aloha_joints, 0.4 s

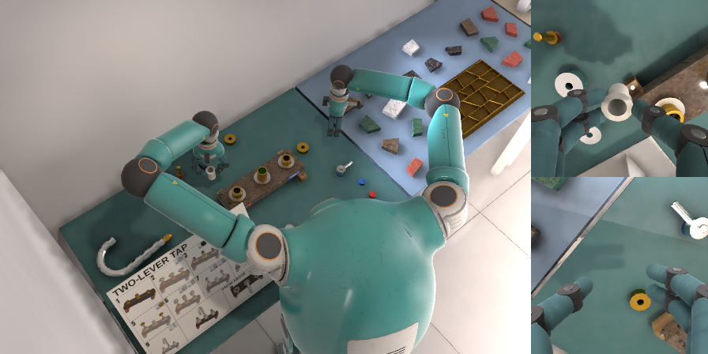R joints 95 49 -79 83 -87 82 74, 542 -146 112, 0 0 -100, -94 35 0, 53, tips 0 -35 145, 12 34 146, -12 35 147. L joints 119 77 -115 109 -75 65 -59, 451 288 142, 1 1 -100, -28 -96 -1, 22, tips 0 19 145, 12 -20 147, -12 -20 146. Torso joints 465. Base. Camera -454 367 1545, 51 -14 -85, -26 -97 1
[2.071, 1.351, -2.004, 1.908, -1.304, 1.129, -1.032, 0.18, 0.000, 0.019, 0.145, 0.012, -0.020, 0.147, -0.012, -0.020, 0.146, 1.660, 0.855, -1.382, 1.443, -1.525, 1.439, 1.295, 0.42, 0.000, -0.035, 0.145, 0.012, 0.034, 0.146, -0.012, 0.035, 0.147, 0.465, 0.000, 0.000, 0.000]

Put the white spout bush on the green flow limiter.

[2.159, 1.159, -1.943, 2.028, -1.266, 1.127, -0.718, 0.06, 0.000, 0.007, 0.140, 0.012, -0.010, 0.143, -0.012, -0.009, 0.144, 1.659, 0.853, -1.383, 1.441, -1.525, 1.438, 1.294, 0.42, 0.000, -0.035, 0.145, 0.012, 0.034, 0.146, -0.012, 0.035, 0.147, 0.465, 0.000, 0.000, 0.000]
